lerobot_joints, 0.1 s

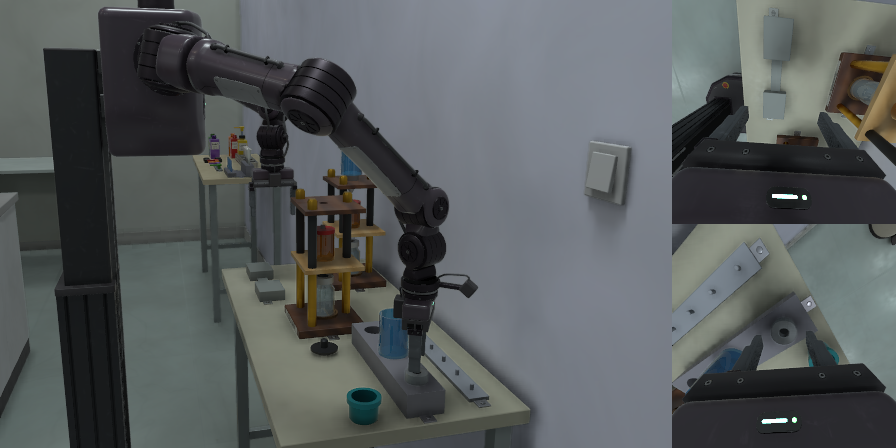R joints 78 48 -122 72 -48 4 -33, 486 -370 94, 0 0 -100, -49 -87 0, 62. L joints 89 81 -114 120 -68 -12 37, 341 345 223, 0 0 -100, 100 1 0, 101. Torso joints 861. Base. Camera 56 -1367 602, 26 94 -23, 97 -26 1
{"right_j1.pos": 78.0, "right_j2.pos": 48.1, "right_j3.pos": -122.2, "right_j4.pos": 72.2, "right_j5.pos": -48.3, "right_j6.pos": 3.8, "right_j7.pos": -32.5, "right_grip.pos": 56, "left_j1.pos": 89.0, "left_j2.pos": 81.1, "left_j3.pos": -113.6, "left_j4.pos": 120.0, "left_j5.pos": -68.2, "left_j6.pos": -12.4, "left_j7.pos": 37.0, "left_grip.pos": 91, "t1.pos": 861.1, "forward.pos": 0.0, "left.pos": 0.0, "turn_left.pos": 0.0}

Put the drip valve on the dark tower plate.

{"right_j1.pos": 75.4, "right_j2.pos": 46.2, "right_j3.pos": -122.1, "right_j4.pos": 69.1, "right_j5.pos": -46.3, "right_j6.pos": 4.2, "right_j7.pos": -32.9, "right_grip.pos": 56, "left_j1.pos": 89.0, "left_j2.pos": 81.0, "left_j3.pos": -113.6, "left_j4.pos": 120.0, "left_j5.pos": -68.2, "left_j6.pos": -12.4, "left_j7.pos": 37.1, "left_grip.pos": 91, "t1.pos": 861.1, "forward.pos": -0.1, "left.pos": -0.1, "turn_left.pos": 0.0}
